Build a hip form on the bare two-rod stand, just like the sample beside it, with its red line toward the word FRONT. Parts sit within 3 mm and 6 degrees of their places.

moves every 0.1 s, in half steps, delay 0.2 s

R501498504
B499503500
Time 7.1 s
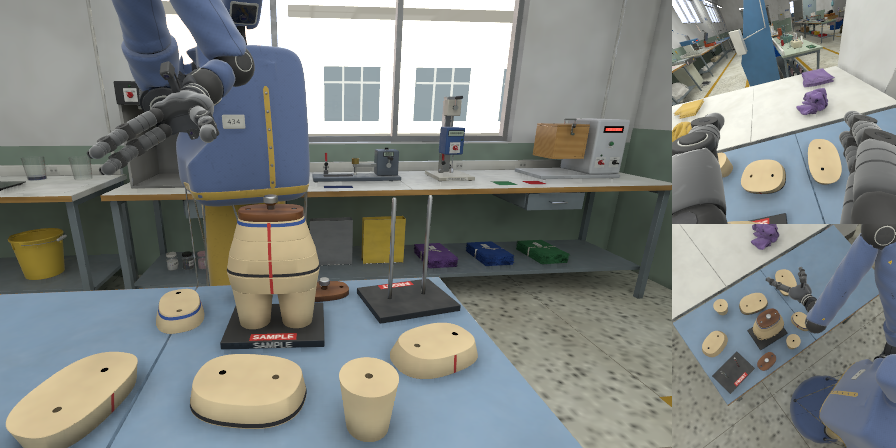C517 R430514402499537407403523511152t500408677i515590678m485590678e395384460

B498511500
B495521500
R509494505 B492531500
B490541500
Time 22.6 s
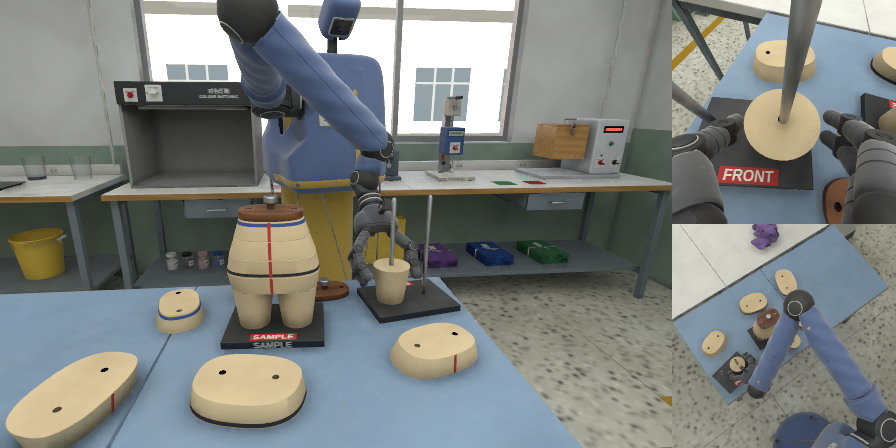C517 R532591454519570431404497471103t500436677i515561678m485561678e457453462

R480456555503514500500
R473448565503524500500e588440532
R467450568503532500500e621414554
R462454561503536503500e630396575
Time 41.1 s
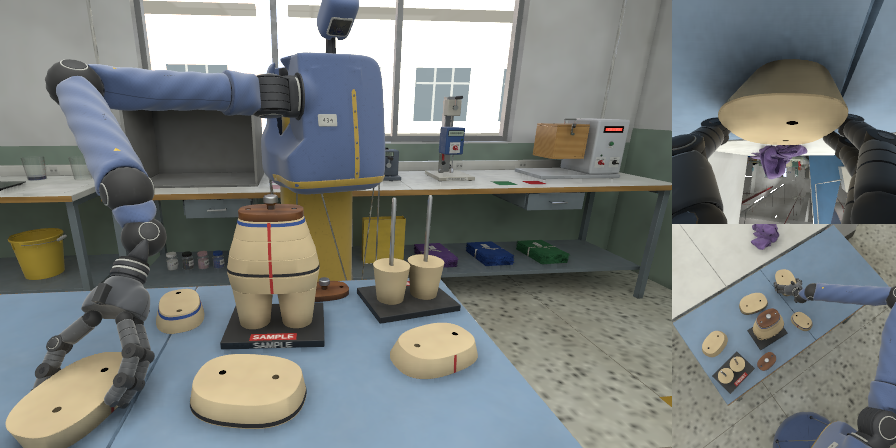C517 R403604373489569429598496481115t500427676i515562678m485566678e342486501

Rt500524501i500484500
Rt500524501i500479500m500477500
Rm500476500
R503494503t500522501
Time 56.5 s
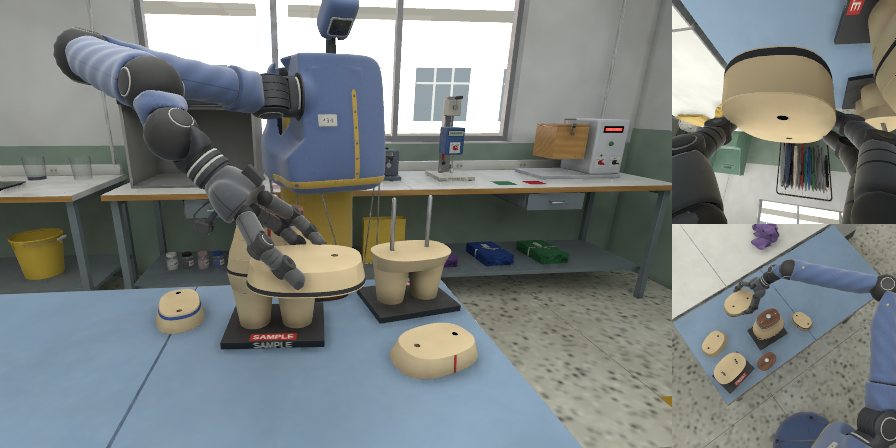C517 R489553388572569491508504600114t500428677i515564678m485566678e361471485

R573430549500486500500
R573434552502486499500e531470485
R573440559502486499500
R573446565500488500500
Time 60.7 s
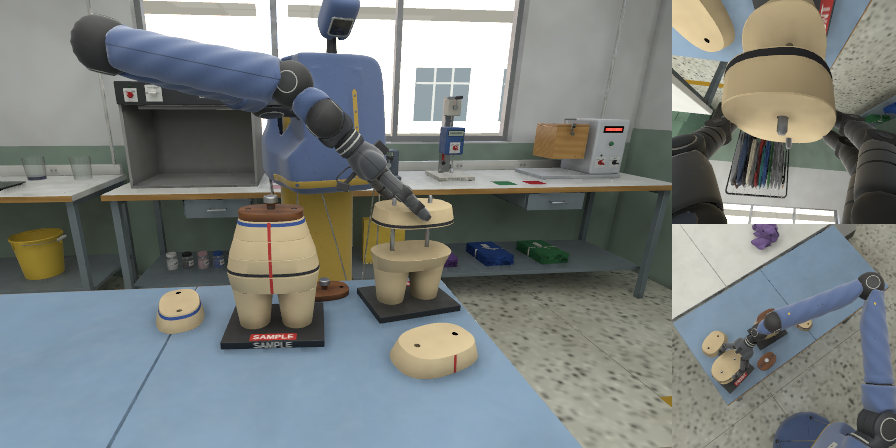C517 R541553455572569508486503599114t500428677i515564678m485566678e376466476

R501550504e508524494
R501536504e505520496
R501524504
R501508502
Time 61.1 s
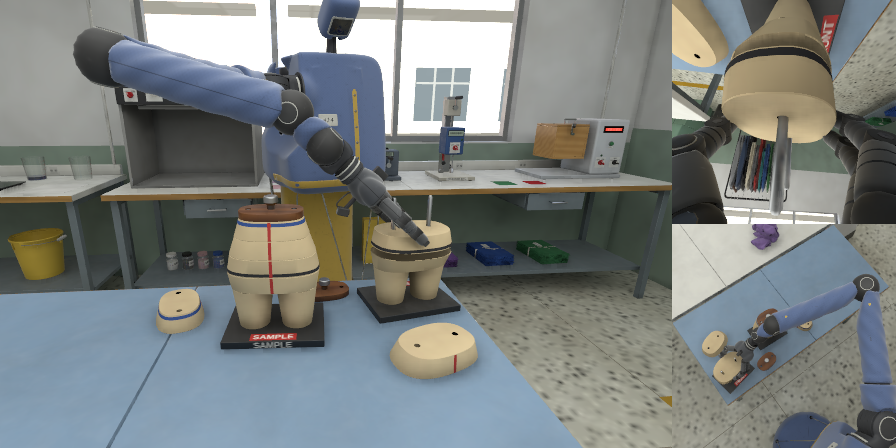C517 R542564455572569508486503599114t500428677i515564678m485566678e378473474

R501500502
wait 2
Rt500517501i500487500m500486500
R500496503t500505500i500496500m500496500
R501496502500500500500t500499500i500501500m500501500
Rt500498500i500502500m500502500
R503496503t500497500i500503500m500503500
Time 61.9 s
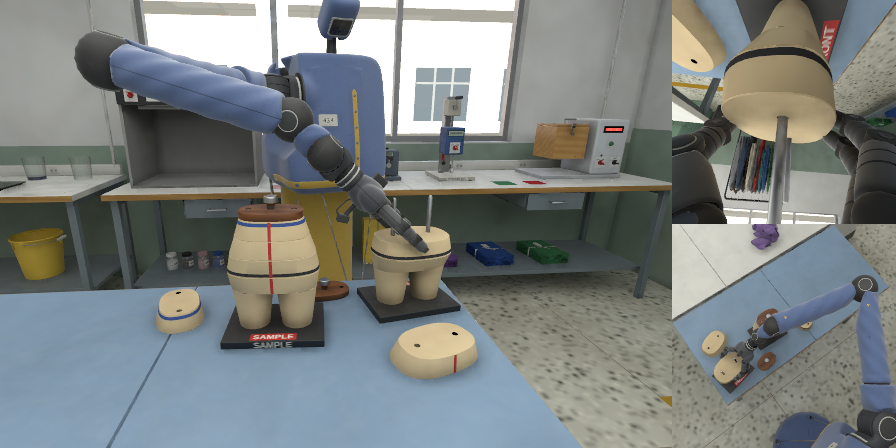C517 R541568455572569508486503599116t500427676i515564678m485566678e378475473

Rt500497500i500505500m500504500
Rt500490500i500514500m500513500
Rt500491501i500517500m500515500
hold
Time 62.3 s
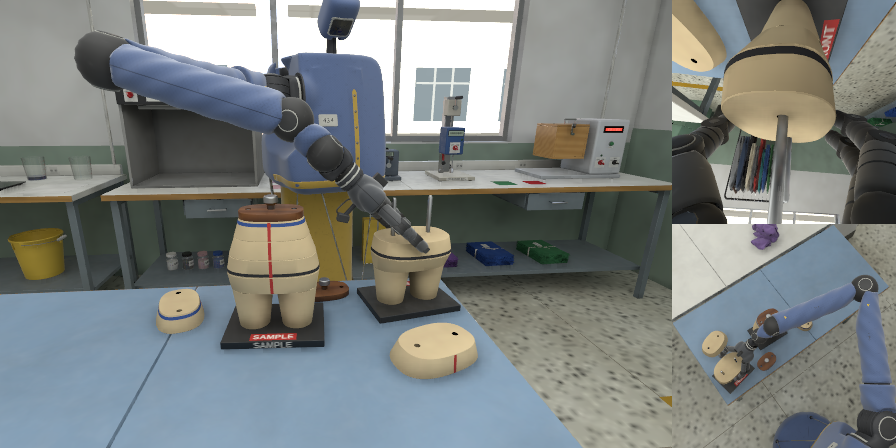C517 R542568455572569508486503599123t500424676i515568678m485570678e379475473

Rt500496500
R500492503t500498500
R500470503
R497444500501496502500
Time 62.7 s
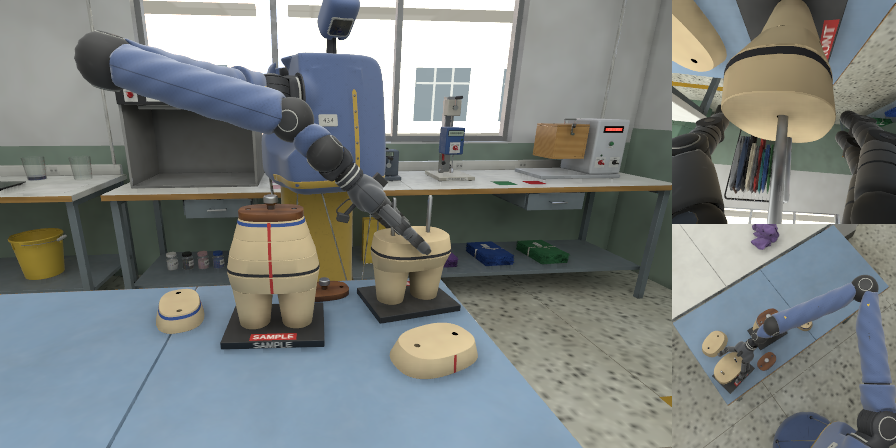C517 R542568455572569508486503599148t500414677i515585678m485585678e379475473

R488422492503490503500e490460510
R478414479503482503500e492452512
R462424456504476505500
R450446438507472505500
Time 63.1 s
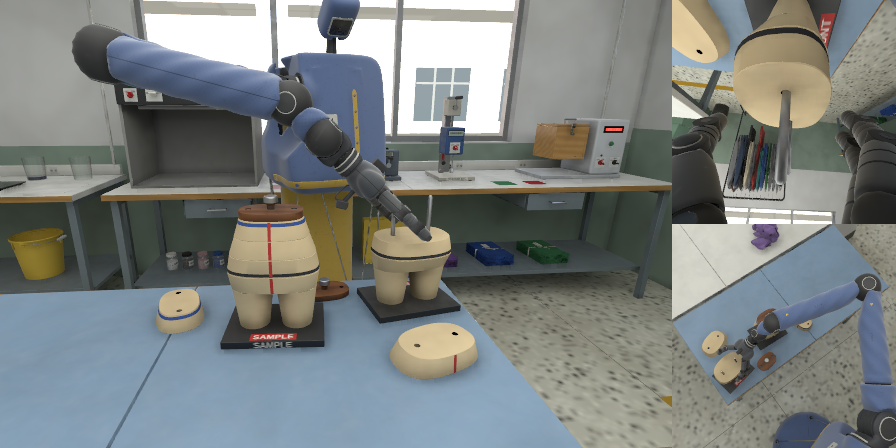C517 R540558454571570511483502599150t500413677i515585678m485585678e377470475

R446482420508468507500
R451516414506468508500e561474474
R467540411505468509500e588472462
R484554413503468507500
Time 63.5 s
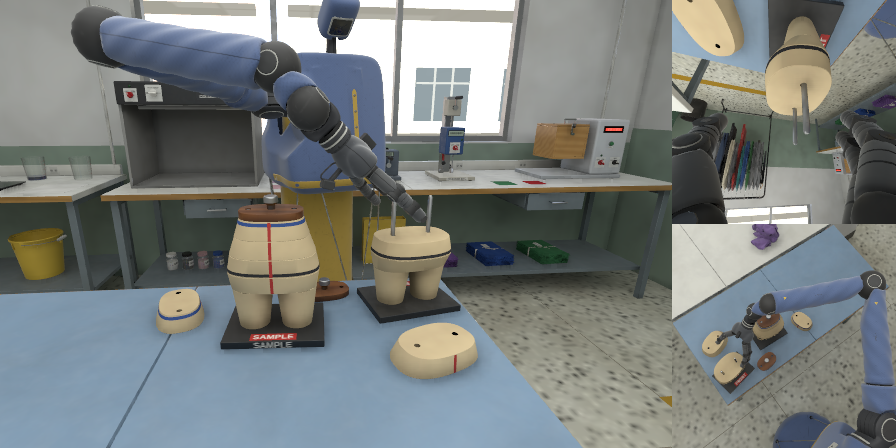C517 R531547444567571524467499594150t500413677i515585678m485585678e379462475

R503564415503470507500
R520568420502476509500e651514448
R533570427501482507500e647536453
R543574435498488504500e636548462
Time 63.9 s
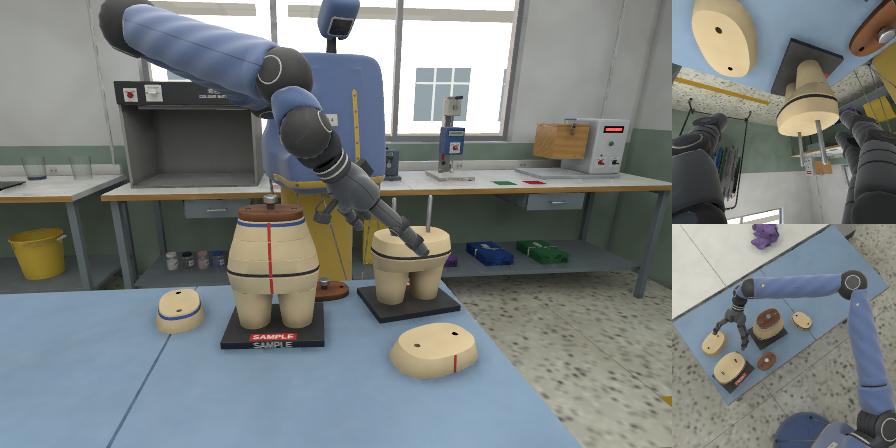C517 R525558423554572544443492582150t500413677i515585678m485585678e402458467

R549578443e621554472
R552576450
R547574462
R541568475
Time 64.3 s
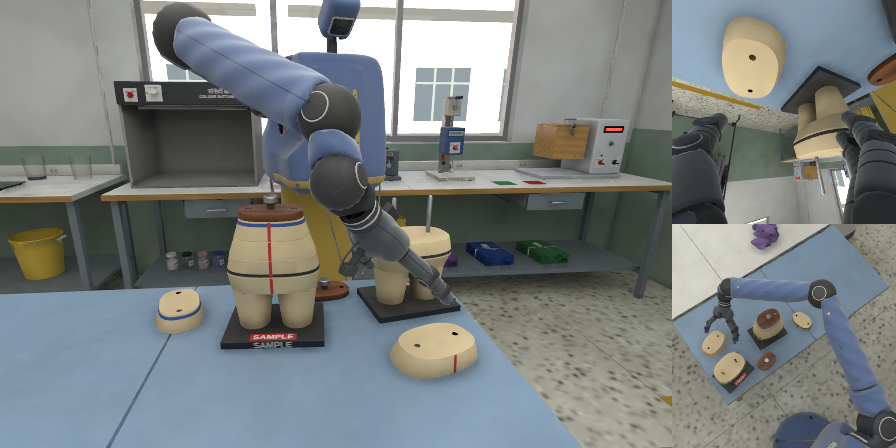C517 R533574408547573549436490576150t500413677i515585678m485585678e429466459

R528558487
R519544498
R508522501
hold
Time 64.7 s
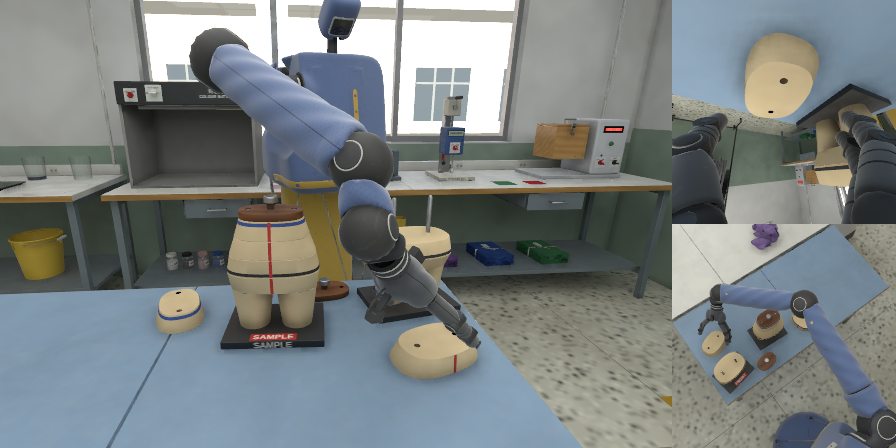C517 R542589402547574549436490576150t500413677i515585678m485585678e445477457

hold
hold
R505518506t500505500i500495500m500495500
R509536508t500512500i500488500m500488500
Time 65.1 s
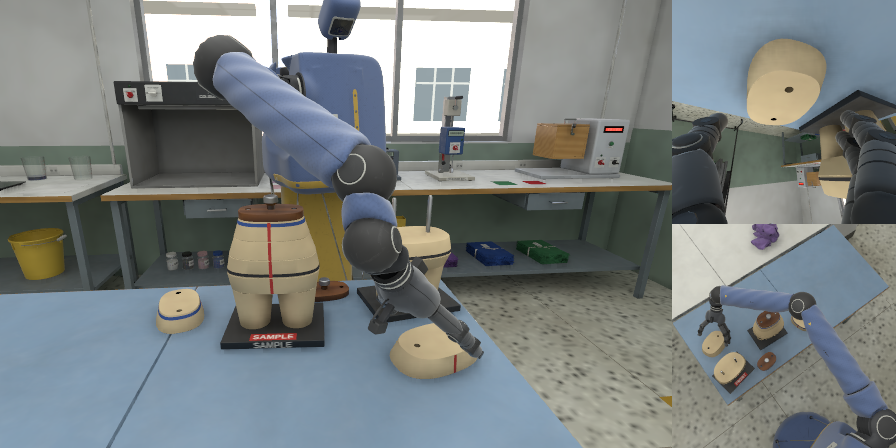C517 R543592401547574548436491576150t500413677i515585678m485585678e445479457

R510544510t500511500i500489500m500489500
R508540509t500508500i500489500m500489500
R505532509t500505500i500489500m500489500
R505520506t500505500i500489500m500489500
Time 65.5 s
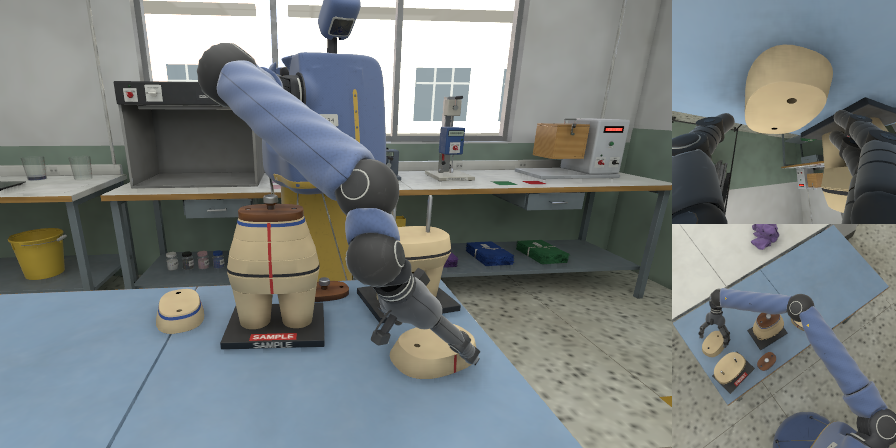C517 R544599402547574548436491576128t500424677i515574678m485574678e447483456

R502510506t500506500i500489500m500489500
R501504504t500508499i500502500m500489500
Rt500496500m500489500
Rt500499500i500498500m500501500
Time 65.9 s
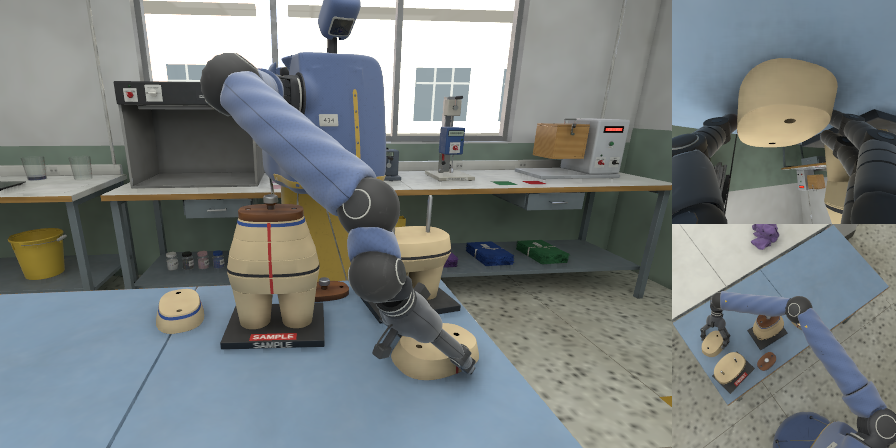C517 R545604403547574548436491576110t500429677i515563678m485561678e448487456

Rt500508501i500489500m500497500
Rt500520500i500483500m500491499
Rt500525500i500480500m500485499
Rt500523500i500479500
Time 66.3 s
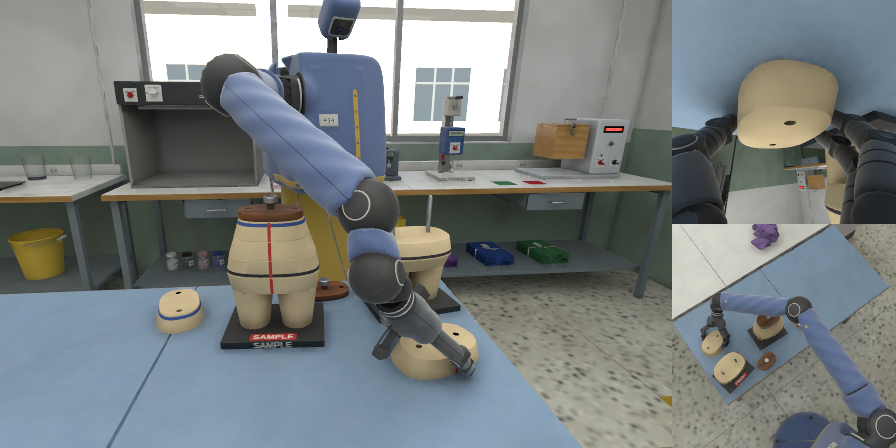C517 R545605403547574548436491576107t500430677i515564678m485555678e448487456

Rt500526499i500475499m500482498
hold
hold
R501494504
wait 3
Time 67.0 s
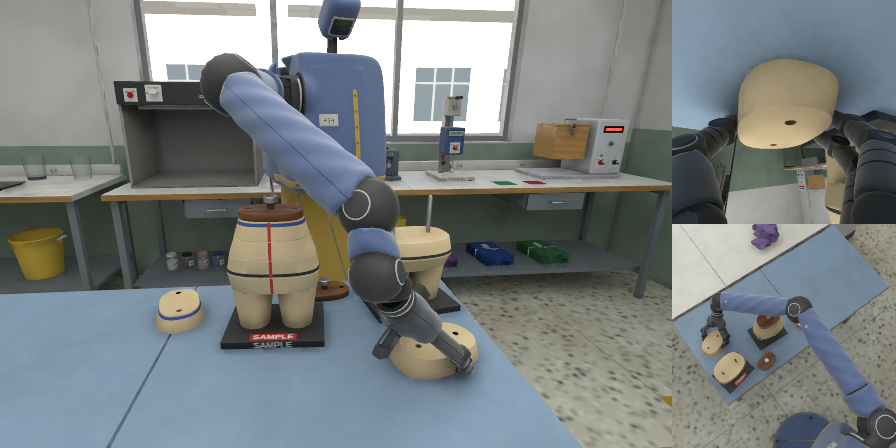C517 R545604403547574548436491576103t500432677i515563678m485553678e448487456

R500474503500504500500
R500450503500508500500
R499434506500518500500
R500434510500528500500
R496436508500534500500
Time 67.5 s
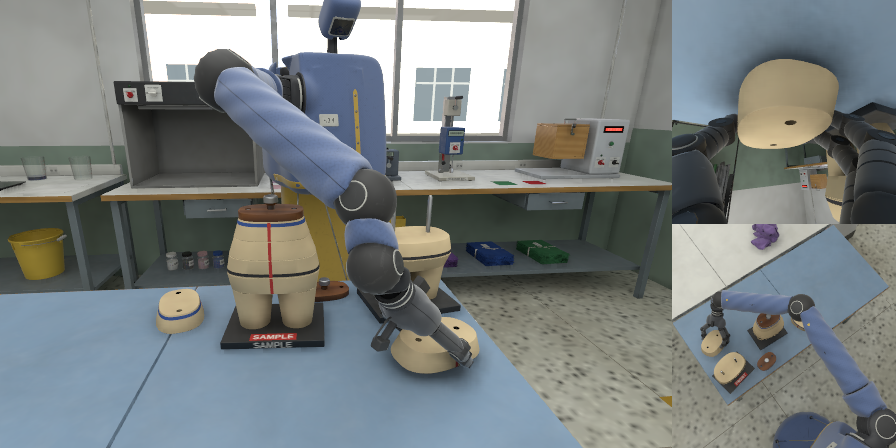C517 R545600403548574547439491578103t500432677i515563678m485553678e444484456

R498440510500536500500
R500444510500538500500
R500448510500538500500
R500450510500538497500
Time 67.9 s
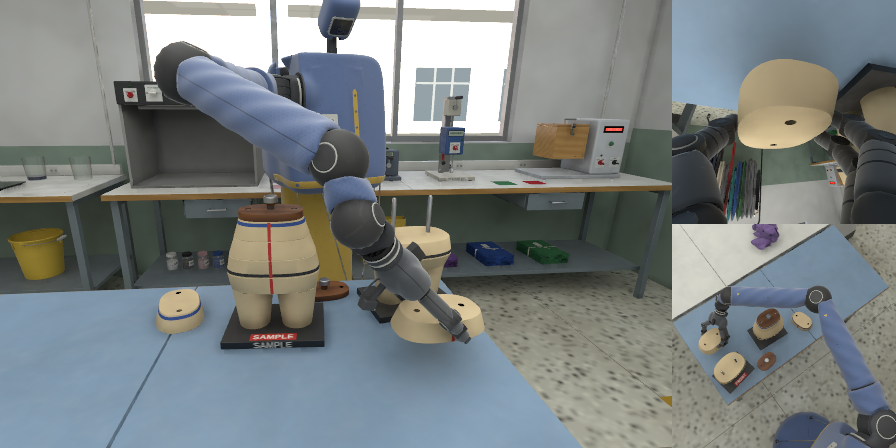C517 R545587404558574534459491591103t500432677i515563678m485553678e423482458

R502450512500538497500
R500454513500538500500
R501456514500538500500
R501458514499538498500
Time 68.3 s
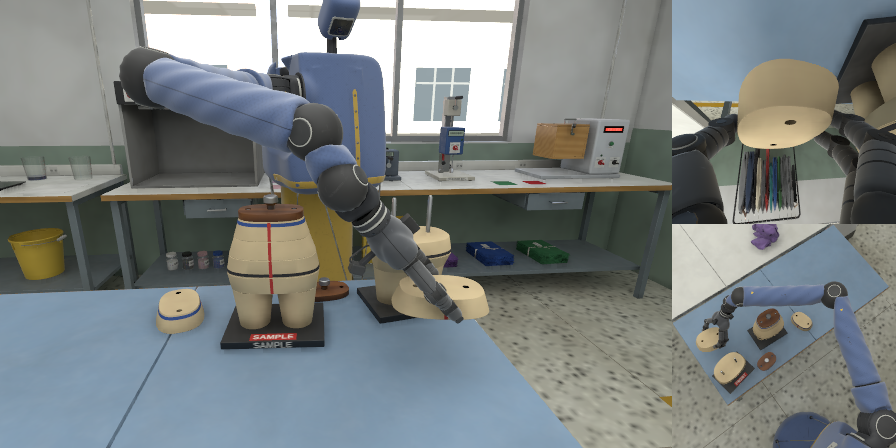C517 R545576405565574516487491599103t500432677i515563678m485553678e405484462

R500458513499536498500e459498515
R501458514500536500500e466494512
R503460516500536500500e479494509
R503460516499538498500e479494509
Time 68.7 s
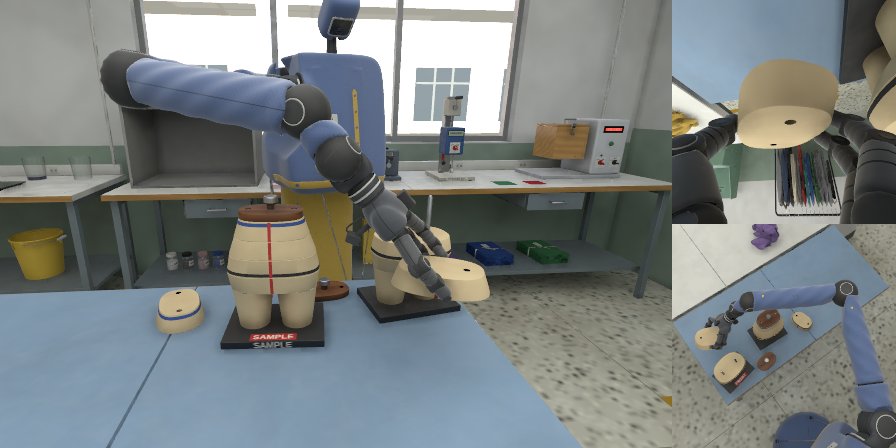C517 R545568407567574496515491598103t500432677i515563678m485553678e394484466

R503462516499538498500e485490507
R502462519500538500500e498492501
R504462517500536500500e504484499
R504466517500536500500e510482497
